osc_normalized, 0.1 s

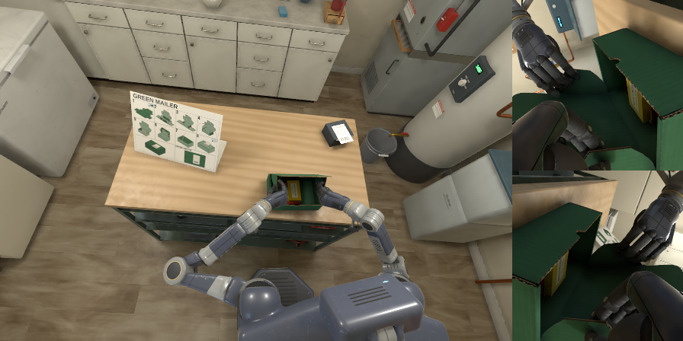R 506 -100 1025, 91 9 -41, -9 100 0, 0, tips 16 40 122, 20 52 125, 3 51 124, -12 52 120, -28 85 110. L 508 102 1025, 92 -7 -40, 8 100 0, 0, tips 16 -40 122, 21 -52 125, 5 -51 123, -12 -49 120, -28 -52 109. Base. Camera 108 287 1972, 45 -9 -89, -3 -100 9

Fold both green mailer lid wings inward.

[-0.022, 0.001, -0.047, 0.007, -0.061, -0.006, 1.00, 0.000, 0.000, 0.000, 0.000, 0.000, 0.000, 0.000, 0.000, 0.000, 0.000, 0.000, 0.000, 0.000, 0.000, 0.000, -0.029, -0.004, -0.053, -0.006, -0.062, -0.008, 1.00, 0.000, 0.000, 0.000, 0.000, 0.000, 0.000, 0.000, 0.000, 0.000, 0.000, 0.000, 0.000, 0.000, 0.000, 0.000, 0.000, 0.000, 0.000]
